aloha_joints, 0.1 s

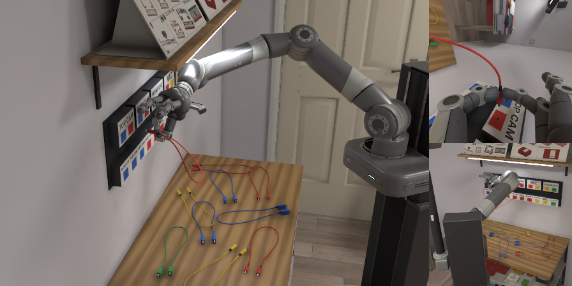R joints 65 56 63 79 8 49 -105, 799 -140 1222, 66 64 -40, 22 35 91, 4, tips 0 -15 158, 30 93 177, 0 12 160, -30 93 177. Torso joints 826. Base. Camera 1164 1232 1852, -34 -84 -42, -93 37 1
[1.138, 0.981, 1.102, 1.378, 0.144, 0.860, -1.836, 0.02, 0.000, -0.015, 0.158, 0.030, 0.093, 0.177, 0.000, 0.012, 0.160, -0.030, 0.093, 0.177, 0.826, 0.000, 0.000, 0.000]

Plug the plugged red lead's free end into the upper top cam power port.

[1.131, 0.984, 1.098, 1.368, 0.141, 0.865, -1.835, 0.00, 0.000, -0.006, 0.154, 0.030, 0.094, 0.177, 0.000, -0.004, 0.150, -0.030, 0.094, 0.177, 0.826, 0.000, 0.000, 0.000]
